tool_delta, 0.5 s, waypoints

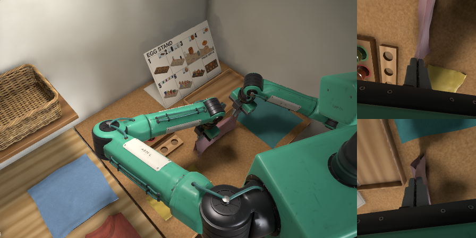R 262 942 778, -13 98 14, 62 19 -76, 2. L 99 945 649, -13 98 12, 61 18 -77, 2. Base. Camera 1070, 1 79 62, 100 -1 0

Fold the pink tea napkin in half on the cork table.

R500486490502500500498 L500485491502500500498 B500500500
